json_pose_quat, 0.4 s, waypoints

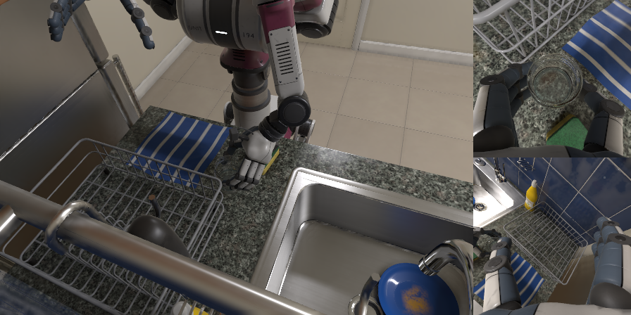R 563 -29 423, 77 35 -53, 60 -68 43, 126, tips 0 -75 145, 23 74 147, 0 74 147, -23 74 147. L 533 154 53, 45 -54 -71, -76 -65 0, 68, tips 0 46 145, 23 -33 146, 0 -40 146, -23 -37 146. Camera 922 402 675, -55 -31 -78, -39 91 -9
{"right": {"position": [0.563, -0.029, 0.423], "rotation": [0.026, 0.779, 0.399, 0.483], "gripper": 0.126, "thumb": [0.000, -0.075, 0.145], "index": [0.023, 0.074, 0.147], "middle": [0.000, 0.074, 0.147], "ring": [-0.023, 0.074, 0.147]}, "left": {"position": [0.533, 0.154, 0.053], "rotation": [0.160, 0.839, -0.390, 0.344], "gripper": 0.068, "thumb": [0.000, 0.046, 0.145], "index": [0.023, -0.033, 0.146], "middle": [0.000, -0.040, 0.146], "ring": [-0.023, -0.037, 0.146]}}

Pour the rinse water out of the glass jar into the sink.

{"right": {"position": [0.563, -0.029, 0.424]}, "left": {"position": [0.533, 0.154, 0.091], "rotation": [0.160, 0.839, -0.389, 0.345], "gripper": 0.053, "thumb": [0.000, 0.016, 0.139], "index": [0.023, -0.016, 0.142], "middle": [0.000, -0.023, 0.144], "ring": [-0.023, -0.021, 0.143]}}
